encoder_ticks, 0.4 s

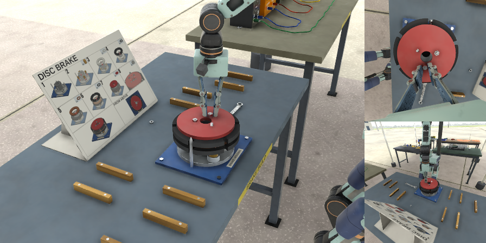R joints -24 38 -1 92 1 51 -89, 527 214 139, 0 0 -100, 93 37 0, 19. Torso joints 394. Base. Camera 102 1173 758, 40 -74 -53, -89 -46 -3
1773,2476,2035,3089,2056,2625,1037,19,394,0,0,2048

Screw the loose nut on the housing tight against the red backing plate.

1759,2476,2017,3089,2070,2625,1107,10,394,0,0,2048
